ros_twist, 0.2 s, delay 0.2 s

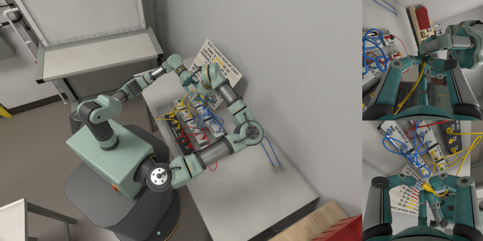R 521 -118 277, 23 19 -96, 2 98 20, 29, tips 0 -23 132, 20 11 132, -19 11 132. L 523 -94 289, -32 -92 -24, 12 -28 95, 7, tips 0 12 146, 9 -5 145, -10 -6 145. Base. Camera -106 -405 1044, 47 32 -82, 57 -82 0

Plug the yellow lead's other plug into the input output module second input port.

right_twist: {linear: {x: -0.035, y: -0.121, z: -0.020}, angular: {x: -0.03, y: 0.01, z: 0.04}}
right_gripper: {position: 0.029}
right_thumb: {thumb_x: 0.000, thumb_y: 0.000, thumb_z: 0.000}
right_index: {index_x: 0.000, index_y: 0.000, index_z: 0.000}
right_middle: {middle_x: 0.000, middle_y: 0.000, middle_z: 0.000}
left_twist: {linear: {x: 0.020, y: 0.111, z: 0.005}, angular: {x: 0.11, y: -0.11, z: -0.02}}
left_gripper: {position: 0.005}
left_thumb: {thumb_x: 0.000, thumb_y: 0.000, thumb_z: 0.000}
left_index: {index_x: 0.000, index_y: 0.000, index_z: 0.000}
left_middle: {middle_x: 0.000, middle_y: 0.000, middle_z: 0.000}
cmd_vel: {linear: {x: 0.000, y: 0.000}, angular: {z: 0.00}}
